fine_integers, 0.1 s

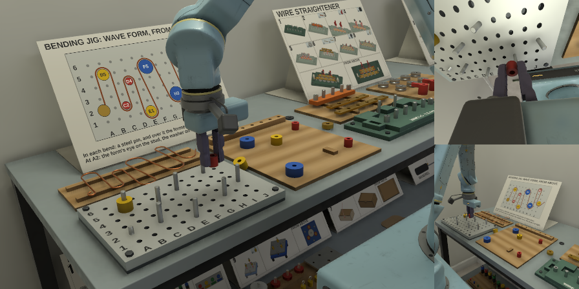R 395 244 89, -1 -1 -100, 3 -100 1, 17. Camera -156 589 368, 78 -51 -37, -57 -82 -6
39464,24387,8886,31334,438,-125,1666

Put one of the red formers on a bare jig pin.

38662,29745,8963,31367,457,-122,0
